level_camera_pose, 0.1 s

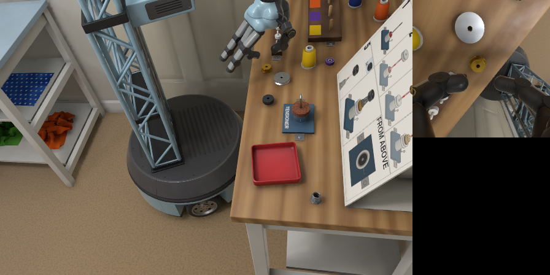R 52 707 876, -10 99 -4, -93 -11 -36, 35, tips 0 -30 157, 30 123 158, 0 28 160, -30 118 163. Camera 767, -13 76 63, 99 17 0
R513677469490599496407489464035t500500500i500500500m500500500r500500500

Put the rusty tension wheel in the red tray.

R513672469490599496407489464035i500501499r500505496
